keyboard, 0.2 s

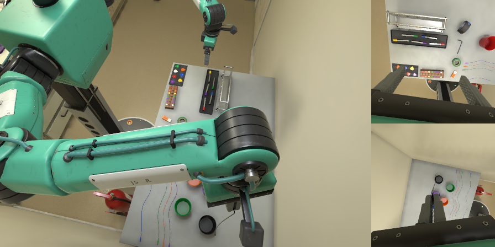R 94 446 46, 10 96 -25, -98 5 -19, 4. L 116 754 769, 0 100 0, -28 0 -96, 110. Camera 1182, 0 89 45, 100 0 0

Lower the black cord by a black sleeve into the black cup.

R> w1 x4
